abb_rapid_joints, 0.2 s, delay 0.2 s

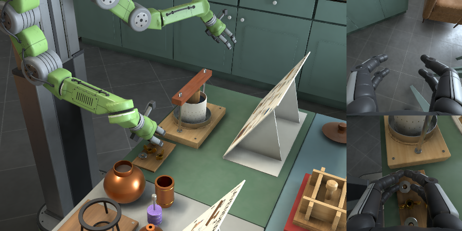R joints 1 -31 41 74 70 -96 31, 379 -39 841, 9 64 -76, 99 -14 0, 0, tips 18 -6 146, 18 7 146, -18 21 146, -18 -19 146. L joints 60 -20 56 58 18 -64 107, 348 666 928, 32 56 -77, 87 -50 0, 69, tips 19 43 147, 18 -43 146, -18 -42 147, -18 43 146. Torso joints 821. Base. Camera 950 -974 1676, -39 73 -56, 88 48 1
T_ROB_R: MoveAbsJ [0.5,-31.2,40.8,73.9,69.7,-96.3,30.5], vmax, fine, tool0;
T_ROB_R: g_MoveTo 0.0;
T_ROB_R: Set_thumb [18.4,-6.4,145.7];
T_ROB_R: Set_index [18.4,6.7,146.2];
T_ROB_R: Set_middle [-18.4,21.2,146.4];
T_ROB_R: Set_ring [-18.4,-19.5,146.4];
T_ROB_L: MoveAbsJ [60.4,-20.3,56.4,58.1,17.6,-63.6,106.8], vmax, fine, tool0;
T_ROB_L: g_MoveTo 69.3;
T_ROB_L: Set_thumb [18.7,42.7,146.6];
T_ROB_L: Set_index [18.4,-42.6,146.3];
T_ROB_L: Set_middle [-18.4,-42.4,146.8];
T_ROB_L: Set_ring [-18.4,42.6,146.5];
Set_torso [821.0];
Set_base [0.0,0.0,0.0];

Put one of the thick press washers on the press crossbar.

T_ROB_R: MoveAbsJ [-6.5,-41.0,45.6,83.7,67.3,-94.0,39.3], vmax, fine, tool0;
T_ROB_R: Set_thumb [18.4,-4.2,144.7];
T_ROB_R: Set_index [18.4,3.1,144.9];
T_ROB_R: Set_middle [-18.4,17.3,144.9];
T_ROB_R: Set_ring [-18.4,-14.9,144.9];
T_ROB_L: MoveAbsJ [60.4,-20.3,56.5,58.1,17.6,-63.6,106.7], vmax, fine, tool0;
T_ROB_L: g_MoveTo 70.1;
T_ROB_L: Set_thumb [18.7,43.4,146.6];
T_ROB_L: Set_index [18.4,-42.5,146.3];
T_ROB_L: Set_middle [-18.4,-42.6,146.8];
T_ROB_L: Set_ring [-18.4,42.5,146.5];
